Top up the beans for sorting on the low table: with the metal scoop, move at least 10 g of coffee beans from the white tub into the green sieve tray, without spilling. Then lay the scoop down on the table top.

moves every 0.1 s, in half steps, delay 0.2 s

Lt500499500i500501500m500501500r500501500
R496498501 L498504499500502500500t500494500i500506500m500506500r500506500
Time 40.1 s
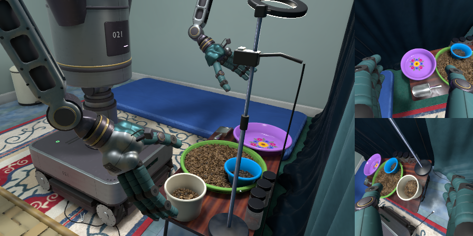C525 R493622408571568520485542410202t500381732i537616735m500616735r463616735e393460398 L580598583565561455435513425202t500620732i537383734m500383734r463383734e539438648

R489492502 L494508498503504499500t500488500i500512500m500512500r500512500
R478482503 L491514497508508496500t500488500i500512500m500512500r500512500
R467472504 L485522493512514496500t500490500i500511500m500511500r500511500
R454464504 L480530491515518494500t500493500i500511500m500511500r500511500
R443456506 L475536487517522493500t500494500i500511500m500511500r500511500
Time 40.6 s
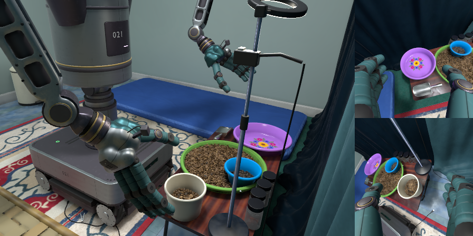C525 R490620408571568519485542410202t500381732i537616735m500616735r463616735e391458398 L578600582564562454432517428183t500608732i537396735m500396735r463396735e540439647

R439450507 L473540487519524494500t500494500i500511500m500511500r500511500
R435448505 L473542487521524494500t500493500i500511500m500511500r500511500
R437448506 L471542486523524495500t500492500i500511500m500511500r500511500
R436448508 L473542485522526492500t500492499i500511500m500511500r500511500
R438448509 L473542485521526494500t500491499i500512500m500512500r500512500
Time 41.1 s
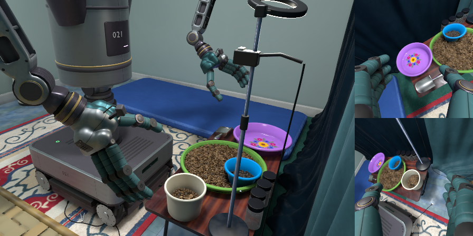C525 R474607409571569518484541410202t500381732i537616735m500616735r463616735e378444397 L572610579557566451420532449158t500598733i537412735m500412735r463412735e543445640

R438448509 L473542485521524494500t500491499i500512500m500512500r500512500
R437448506 L473542487523524495500t500490500i500512500m500512500r500512500
R435450505 L473542485523524493500t500490500i500512500m500512500r500512500e514514435
R436448508 L473542487522524492500t500489500i500512500m500512500r500512500e512516432
R438448509 L472540484521524494500t500489500i500512500m500512500r500512500
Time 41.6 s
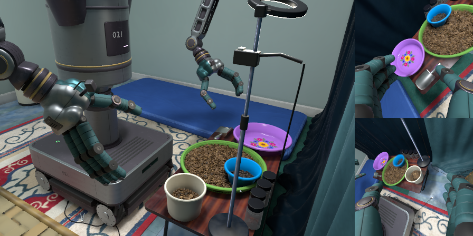C525 R458593411571568518484541410202t500381732i537616735m500616735r463616735e367428399 L564621575550571451414545477128t500586732i537430735m500430735r463430735e546451627

R438448509 L473542487523524495500t500489500i500512500m500512500r500512500
R437448506 L473542485523524493500t500489500i500512500m500512500r500512500
R437448506 L473542485522524492500t500489500i500512500m500512500r500512500
R436448508 L472542484521524494500t500488500i500512500m500512500r500512500
R438448509 L472542484523524495500t500488500i500512500m500512500r500512500
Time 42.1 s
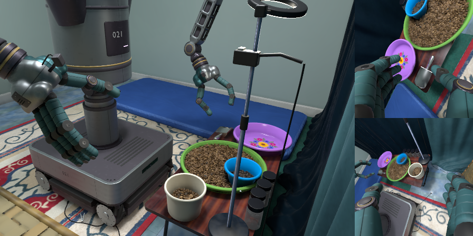C525 R441578413571568518484541410202t500381732i537616735m500616735r463616735e359412404 L557632571544577454415553507095t500571732i537447735m500447735r463447735e548458611

R436450508 L472540484523524493500t500488500i500512500m500512500r500512500
R443454506 L475538485521522494500t500488500i500512500m500512500r500512500
R452460505 L479532489516518495500t500488500i500505500m500505500r500505500
R465470505 L484524492514514496500t500488500i500506500m500506500r500506500
R477480505 L487516494509510497500t500488500i500504500m500504500r500504500
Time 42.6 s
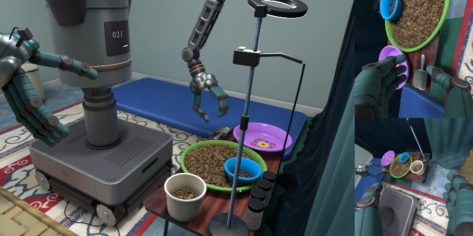C525 R425565414571568518484541410202t500381732i537616735m500616735r463616735e353397411 L550642567539582459424554536061t500554732i537465735m500465735r463465735e547465593

R486492504 L495510496t500488500
Lt500487500
Lt500497499i500502499m500502499r500502499
Lt500492497i500505498m500505498r500505498
Lt500497500i500501500m500501500r500501500
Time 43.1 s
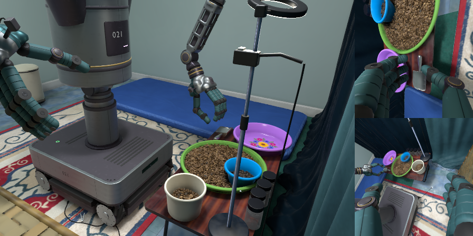C525 R421561415571568519484542411202t500381732i537616735m500616735r463616735e351393413 L548645566538584461427553543039t500537732i537470735m500470735r463470735e546468586

Lt500493499i500502500m500502500r500502500
Lt500489497i500504499m500504499r500504499
R501500504 L499504504t500500501i500498501m500498501r500498501
Li500497501m500497501r500497501
Li500496501m500496501r500496501
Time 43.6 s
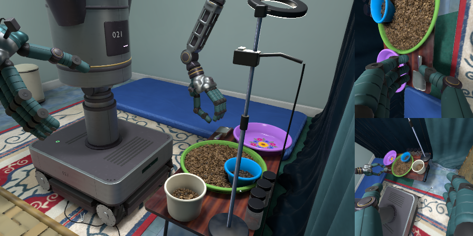C525 R421561415571568520485542411202t500381732i537616735m500616735r463616735e351393413 L548645565538584461427553543026t500528730i537474733m500474733r463474733e546467586

hold
hold
R499502502
R499512502e508508501 L499512502e499506489
R499528502e508524501 L499530502e499522489
R499544504e504540499 L499546502e499540496
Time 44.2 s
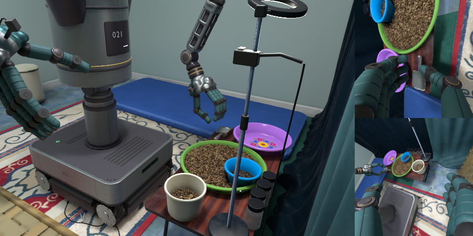C525 R421562415571568520485542411202t500381732i537616735m500616735r463616735e352393413 L548645566538584461427553543034t500533732i537470735m500470735r463470735e546468586

R499552504e499548497 L502552501500500500500e500546500
R499550502e499546497 L500552500e500544500
R498542499e502540501 L500544500e500538500
R499532502e504528506 L499534502e503528499
R499520502e504516508 L499520502e503514497
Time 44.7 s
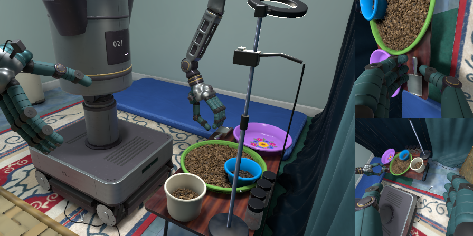C525 R421574415571568520485542411202t500381732i537616735m500616735r463616735e352404412 L548658566538584461427553543034t500533732i537470735m500470735r463470735e545478585

R499506502
hold
L499502502
hold
hold
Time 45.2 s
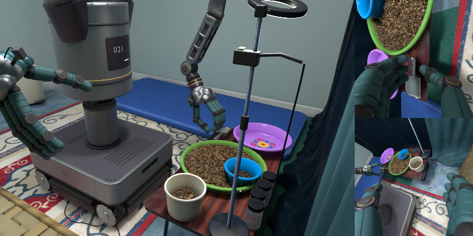C525 R421576415571568520485542411202t500381732i537616735m500616735r463616735e352408413 L548661566538584461427553543034t500533732i537470735m500470735r463470735e546483585

L502504501501500503500
L505508497
L513512494504498508500
L516518491506498513500
L523522487509498516500
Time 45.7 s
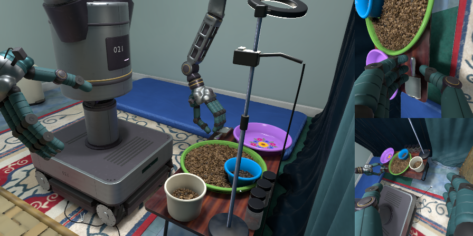C525 R421577415571568520485542411202t500381732i537616735m500616735r463616735e352408413 L549662565537585462426551543034t500533732i537470735m500470735r463470735e546482584

L523526487509498516500
L523526489509500511500
L517526493506500508500
L512524496
L511520499
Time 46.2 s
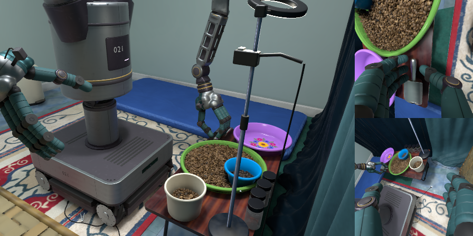C525 R421577415571568520485542411202t500381732i537616735m500616735r463616735e352408413 L554668562526591469420539546034t500533732i537470734m500470735r463470735e546480581

L504514499500500500500
L506512500
L504512499t500503501
L504512499
Lt500505502
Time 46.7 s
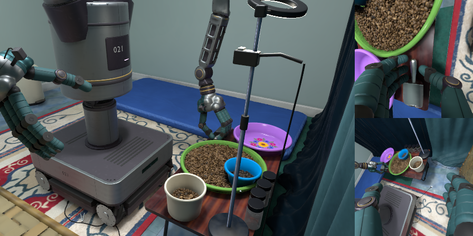C525 R421577415571568520485542411202t500381732i537616735m500616735r463616735e352408413 L555671562524592470419536546032t500530731i537470734m500470735r463470735e545481582

hold
Li500501500m500501500r500501500
Lt500500502i500505500m500505500r500505500
Lt500499502
Li500505500m500505500r500505500
Lt500499501i500505500m500505500r500505500
Lt500498501i500505500m500505500r500505500
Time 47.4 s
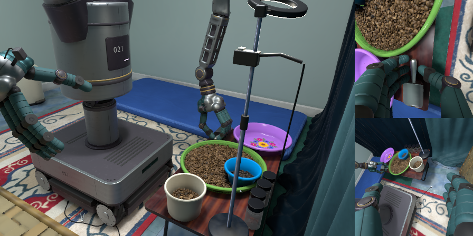C525 R421577415571568520485542411202t500381732i537616735m500616735r463616735e352409413 L555671562524592471419536546024t500527730i537474735m500474735r463474735e545481581

Li500505500m500505500r500505500
Lt500503502i500505500m500501500r500505500
Li500505500r500505500
Li500500499r500505500
Lt500498500i500503499m500504499r500502499
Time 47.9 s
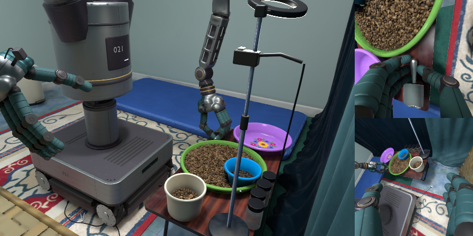C525 R421577415571568520485542411202t500381732i537616735m500616735r463616735e352408413 L556672562525592470419536546018t500524731i537480735m500478735r463480735e545482581

Lt500489496i500506497m500508497r500505497
Lt500482493i500511496m500512496r500509496
L501504498t500481492i500511496r500510496
L500500500
L498494499
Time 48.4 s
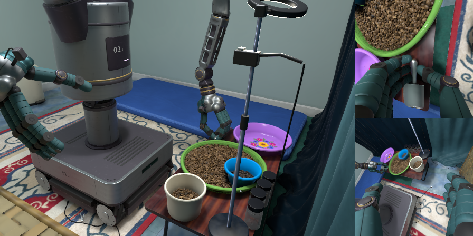C525 R421577415571568520485542411202t500381732i537616735m500616735r463616735e352409413 L556672562525592470419537546015t500523730i537481734m500479734r463483734e545482581

L497484501r500508497
L498474499
L499466497
L496460494
L494456492
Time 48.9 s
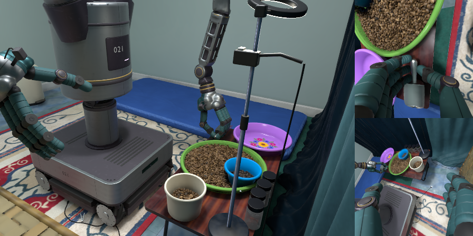C525 R421577415571568520485542411202t500381732i537616735m500616735r463616735e352408413 L556667562525592470419537546015t500523730i537482734m500479734r463483734e546479581

L495458490e500456481
L493464489
L494474494
L497482497
L498492499
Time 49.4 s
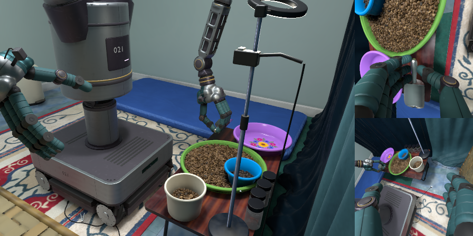C525 R421577415571568520485542411202t500381732i537616735m500616735r463616735e352409413 L554656559525592470419537546015t500523730i537482734m500479734r463483734e546468578

hold
hold
hold
L496496492497500501500
L493488483495500503500
L487476468494502504500
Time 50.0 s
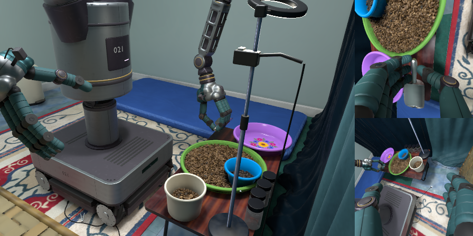C525 R421577415571568520485542411202t500381732i537616735m500616735r463616735e352408413 L554655559525592470419537546015t500523730i537482734m500479734r463483734e546466578

L482466452491502508500
L477454435486502510500
L472446427483504513500
L471442423480504514500e505454553
L470440420478504514500e505464561
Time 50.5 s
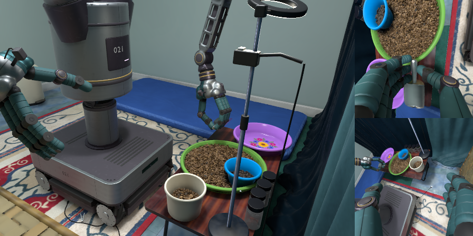C525 R421577415571568520485542411202t500381732i537616735m500616735r463616735e352409413 L550647548520591463418536544015t500523730i537482734m500479734r463483734e547459581

L471440418478504514500e504470563
L470442420478504516500e504480571
L470442420478504516500
L470442420478504516500
L471440418478504514500
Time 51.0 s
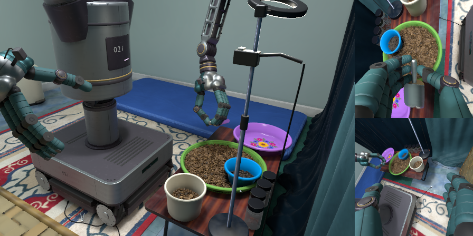C525 R421577415571568520485542411202t500381732i537616735m500616735r463616735e352409413 L541631526508585448414532540015t500523730i537482734m500479734r463483734e548450592

L470440420478504514500
L470442420478504514500
L470442420478504516500
L469446418476504515500e497558583
L471450416476504515500e495572577
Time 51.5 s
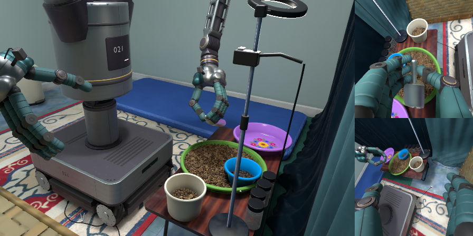C525 R421577415571568520485542411202t500381732i537616735m500616735r463616735e352409413 L533616504496576435411527538015t500523730i537482734m500479734r463483734e548450607

L466460413476502515500e499568535
Re504496501 L467470411476502515500e503552486
L460482406473502516500
L461490404475502517500
L461496402475502517500
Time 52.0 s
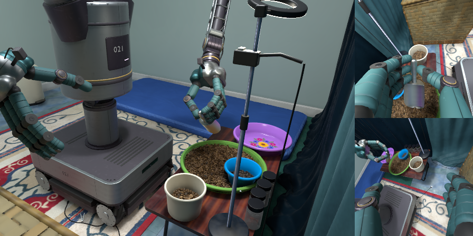C525 R421577415571568520485542411202t500381732i537616735m500616735r463616735e352409413 L524604481484562423409521536015t500523730i537482734m500479734r463483734e548463615

L462498401475504517500
L463500403476502515500e492568430
L463498403478502516500e487576439
L463500403478500516500
L464500406478500514500
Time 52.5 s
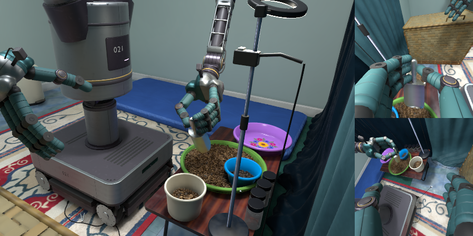C525 R421577415571568520485542411202t500381732i537616735m500616735r463616735e352408413 L513601454472540413408514536015t500523730i537482734m500479734r463483734e548477595

L467498415481500513500
L474498432484500509500
L482500454489498507500
L489500471494496504500e489534490
L496500486497496503500e494520500
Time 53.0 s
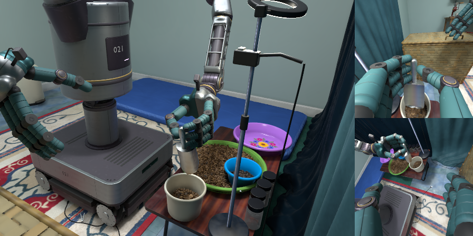C525 R421577415571568520485542411202t500381732i537616735m500616735r463616735e352408413 L504600431465520408407508537015t500523730i537482734m500479734r463483734e542494577

hold
hold
hold
L498506499
L496514494498500499500
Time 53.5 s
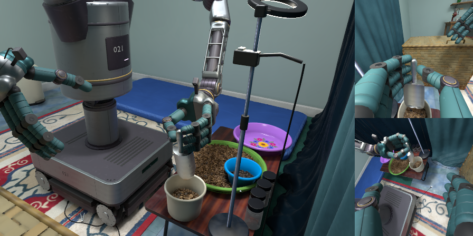C525 R421577415571568520485542411202t500381732i537616735m500616735r463616735e352408413 L503600427466517407407506536015t500523730i537482734m500479734r463483734e540498575

L495524490496500501500
L494534485495500503500
L492546480495498503500
L491554478495498503500
L491556482495498503500e464564475
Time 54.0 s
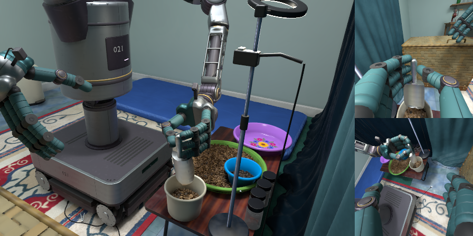C525 R421577415571568520485542411202t500381732i537616735m500616735r463616735e352408413 L502604425465514407407507536015t500523730i537482734m500479734r463483734e537504572

L498556489
L499554497498496499500
L501548503
L502544507
L506538508
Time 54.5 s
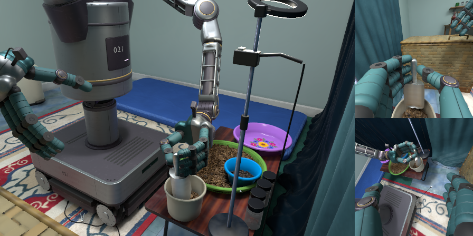C525 R421577415571568520485542411202t500381732i537616735m500616735r463616735e352408413 L500618420465509407407506536015t500523730i537482734m500479734r463483734e527519564

L506530508
L504528508
L503526505503498499500
L501526504
L499520502507498498500
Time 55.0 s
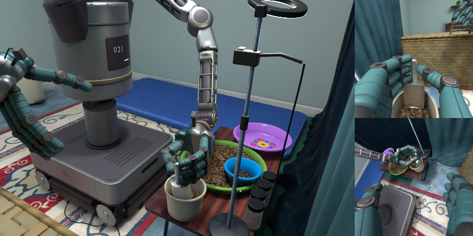C525 R421577415571568520485542411202t500381732i537616735m500616735r463616735e352408413 L501628422466509407407506535015t500523730i537482734m500479734r463483734e522526562

L500514500510500495500e512486502
L497508495513500492500
L498506493516500491500
L496504492518500491500
L496504494516500491500
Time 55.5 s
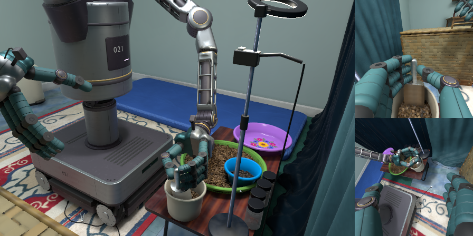C525 R421577415571568520485542411202t500381732i537616735m500616735r463616735e352408413 L501633422466516407407507535015t500523730i537482734m500480734r463483734e522526562

L496506494516500491500
L496506494518500489500
L496504494518502491500
L497506497518502491500
L497508497516502489500
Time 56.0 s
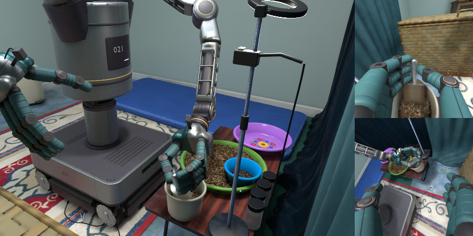C525 R421577415571568520485542411202t500381732i537616735m500616735r463616735e352408413 L500635419469532410407510535015t500523730i537482734m500479734r463483734e528516561

L497506497516500489500t500481492i500509497m500511496
L496504494518500489500e510470489
L494500492518500489500
L491496489518500489500
L491494484520502490500e505480491
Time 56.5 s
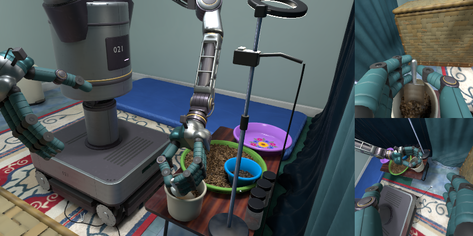C525 R421577415571568520485542411202t500381732i537616735m500616735r463616735e352408413 L499637418473548416408512537015t500523730i537482734m500479734r463483734e531508559

L489492484520502490500e503500505
L484492484518502489500e496544537
L486494485516500489500e485572550
L495494484516498489500e481560525
L496494482516498489500e483522488
